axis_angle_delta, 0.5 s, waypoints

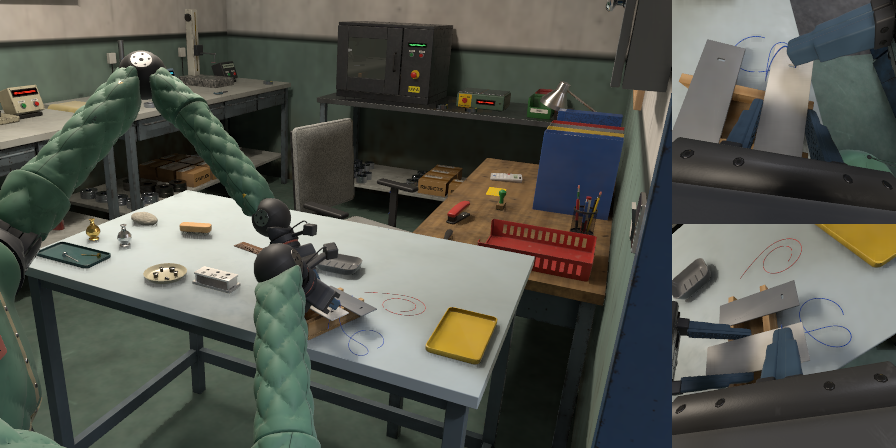R 741 151 91, 58 51 -64, 56 -81 -13, 0. L 706 209 67, 39 -57 -72, -83 -56 0, 49. Camera 552 -936 676, 16 92 -35, 99 -16 3

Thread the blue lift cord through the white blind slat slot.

right position: -0.1 0.0 -2.2; rotation: -0.26 0.96 -0.06 0.1
left position: -0.1 0.1 -2.1; rotation: 0.78 0.61 0.14 0.1; gripper: 4.6
